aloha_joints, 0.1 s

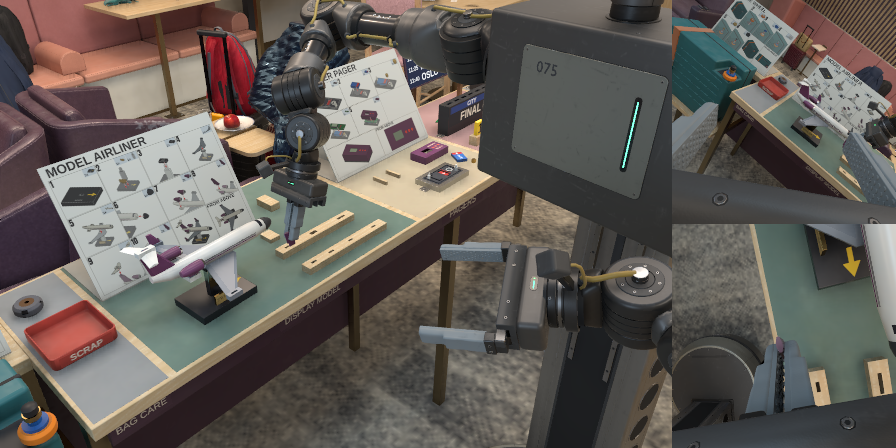R joints 71 89 -94 133 -55 -24 -65, 345 -454 142, 30 6 -95, 19 -98 -1, 4. L joints 36 42 -42 143 -34 -32 -87, 439 54 346, 52 -84 -19, -78 -55 30, 110. Torso joints 877. Base. Camera 859 451 787, -49 -70 -52, -81 58 -3
[0.621, 0.739, -0.736, 2.490, -0.600, -0.566, -1.522, 1.00, 1.234, 1.545, -1.647, 2.318, -0.966, -0.425, -1.136, 0.03, 0.877, 0.000, 0.000, 0.000]

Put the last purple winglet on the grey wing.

[0.621, 0.739, -0.736, 2.488, -0.600, -0.564, -1.523, 1.00, 1.310, 1.397, -1.603, 2.247, -1.100, -0.388, -1.019, 0.00, 0.877, 0.000, 0.000, 0.000]
